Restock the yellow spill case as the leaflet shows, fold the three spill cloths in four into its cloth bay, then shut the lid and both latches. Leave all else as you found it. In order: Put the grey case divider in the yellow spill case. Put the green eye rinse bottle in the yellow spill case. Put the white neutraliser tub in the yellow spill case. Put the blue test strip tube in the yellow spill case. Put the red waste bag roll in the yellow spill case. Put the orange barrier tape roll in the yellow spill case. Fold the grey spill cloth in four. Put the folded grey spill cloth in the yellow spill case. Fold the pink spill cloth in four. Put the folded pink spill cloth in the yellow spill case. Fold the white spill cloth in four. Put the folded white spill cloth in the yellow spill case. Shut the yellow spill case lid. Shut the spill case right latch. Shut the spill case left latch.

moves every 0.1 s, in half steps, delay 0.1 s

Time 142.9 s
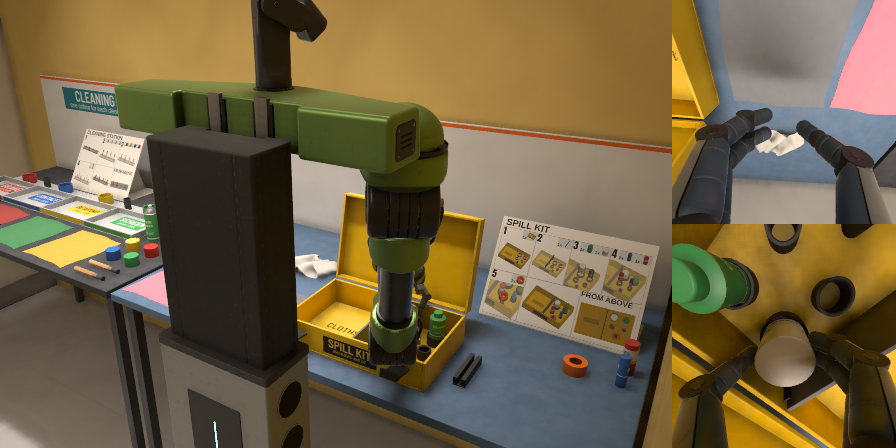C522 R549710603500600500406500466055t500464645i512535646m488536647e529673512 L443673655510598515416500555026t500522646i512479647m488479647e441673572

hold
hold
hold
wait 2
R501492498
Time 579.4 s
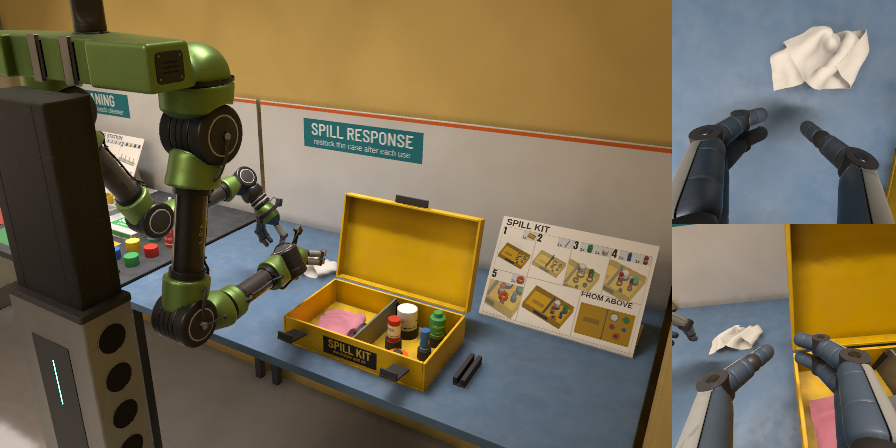C522 R484679635551535579584500446022t500480645i512519646m488519646e422658510 L449696695514597522582501443035t500527646i512474647m488475647e373648626

Re501558503 Le505552508
Re502558504 Le506552509
Re504560505 Le506550509
Re505560508 Le508550510
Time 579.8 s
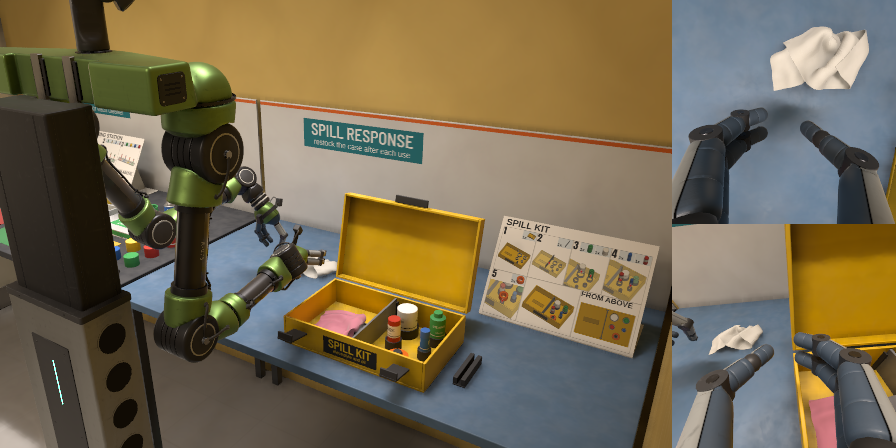C522 R484679635551535579584500446022t500480645i512519646m488519646e423667510 L449696695514597522582501443035t500527646i512474647m488475647e373656627

Re505560508 Le508550510
Re506560509 Le510548511
Re507560511 Le509548513
Re509560513 Le510546514
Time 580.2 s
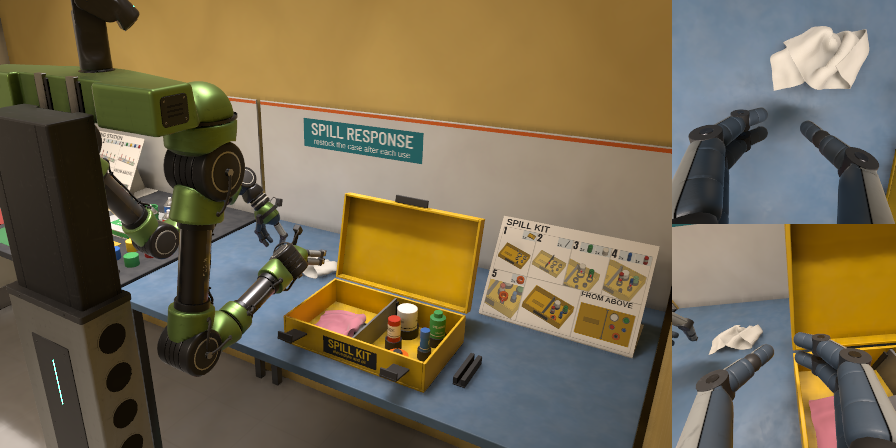C522 R484679635551535579584500446022t500480645i512519646m488519646e423676511 L449696695514597522582501443035t500527646i512474647m488475647e374664628

Re509560513 Le510546514
Re509560515 Le510544514
Re511560516 Le512544515
Re513562517 Le512544515
